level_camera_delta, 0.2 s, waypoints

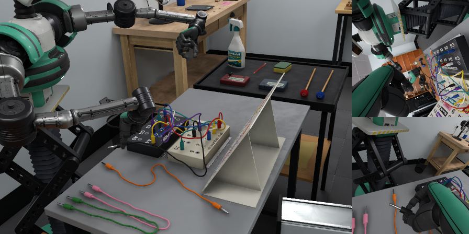R -210 603 1008, -29 96 -5, -23 -1 97, 1, tips 16 35 124, 16 59 126, 7 45 63, -10 43 56, -22 42 51. L 26 476 1451, 24 43 -87, 96 1 27, 8, tips 15 -30 124, 15 -63 125, 6 -43 74, -10 -40 66, -22 -39 59. Base. Camera 1550, -3 46 89, 100 7 0

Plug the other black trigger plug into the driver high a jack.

R508489547509507468499t501514495i503486495m500500501r500500500l500500500 L499500499500499500501t500500500i500500501m500500500r500499498l501499499 B500501500
